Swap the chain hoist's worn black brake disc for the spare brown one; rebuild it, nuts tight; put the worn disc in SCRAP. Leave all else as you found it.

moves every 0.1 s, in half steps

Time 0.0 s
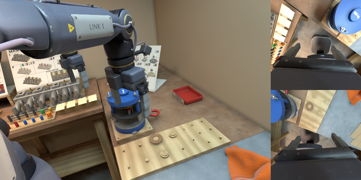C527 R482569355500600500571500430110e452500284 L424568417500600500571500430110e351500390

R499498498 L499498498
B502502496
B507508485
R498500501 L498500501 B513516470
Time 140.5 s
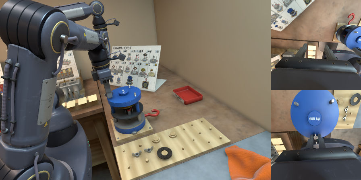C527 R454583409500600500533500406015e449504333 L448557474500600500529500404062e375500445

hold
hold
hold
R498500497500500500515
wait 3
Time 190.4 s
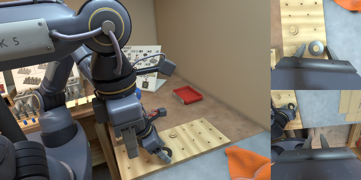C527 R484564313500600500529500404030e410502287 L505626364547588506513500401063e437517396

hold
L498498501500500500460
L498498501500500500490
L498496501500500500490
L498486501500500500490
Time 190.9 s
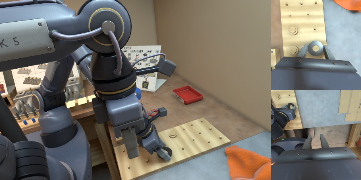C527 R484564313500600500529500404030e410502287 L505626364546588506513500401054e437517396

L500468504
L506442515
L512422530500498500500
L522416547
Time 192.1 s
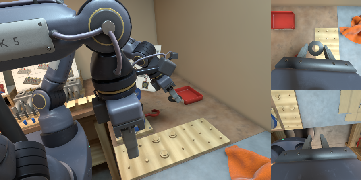C527 R484564313500600500529500404030e410502287 L525592405546588509519500402054e431510428

L543498597502494499500
L544508599500494500500
L543514597499494498500
L541524597
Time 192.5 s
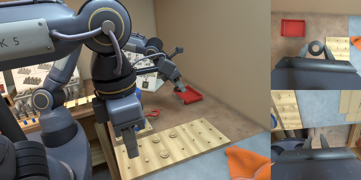C527 R484564313500600500529500404030e410502287 L535595427545588511524500403054e435515436

L540530595502496499500
L539536590500494500500
L538542589
L536548585502496499500
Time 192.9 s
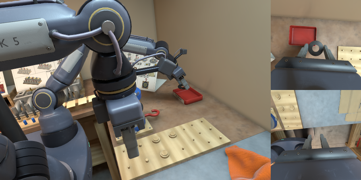C527 R484564313500600500529500404030e410502287 L544604447545589512527500404054e442525444

L535552583502496499500
L533554580499496498500
L531556575
L522544556
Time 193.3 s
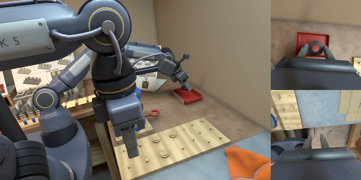C527 R484564313500600500529500404030e410502287 L551616464545589513529500404054e449538450

L513530539502498499500
L505512518
hold
R497500499
hold
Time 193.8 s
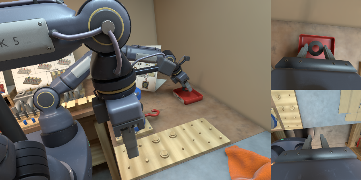C527 R484564313500600500529500404030e410502287 L552619468545588514530500404054e451543452

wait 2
L498498501
L498500501
L497512499e503512510
L498526497e504516507
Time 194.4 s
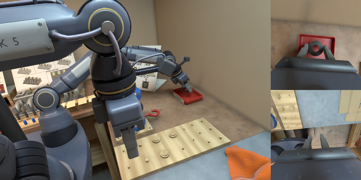C527 R484564313500600500529500404030e410502287 L552621467545588514530500405054e451544453

L496536497
L496538497
L497532499
L497520499
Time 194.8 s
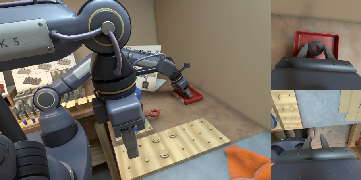C527 R484564313500600500529500404030e410502287 L552628467545588514530500404054e453547453

L497508499
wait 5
L498498501500500500510
L498498501500500500507
hold
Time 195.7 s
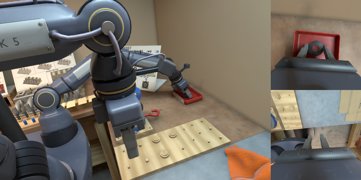C527 R484564313500600500529500404030e410502287 L552629467545588514530500404054e453548453

hold
hold
hold
L497496499
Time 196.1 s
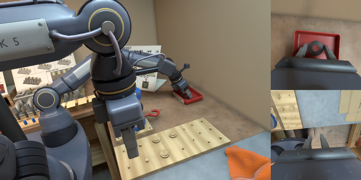C527 R484564313500600500529500404030e410502287 L552629467545588514530500404061e453548453

L497480499
L497458499
L492428498
L479410496
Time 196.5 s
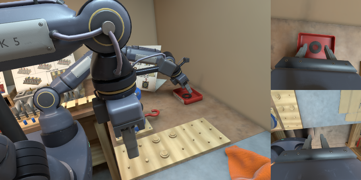C527 R484564313500600500529500404030e410502287 L551618467545588514530500404061e451543453

L456408488
L436416481
L426424479
L426432479
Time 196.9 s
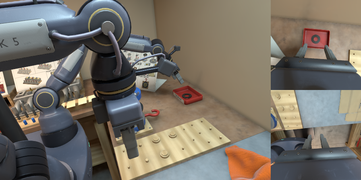C527 R484564313500600500529500404030e410502287 L538600463545588514530500404061e438526452

L440448483
L459466489
L481484495
hold
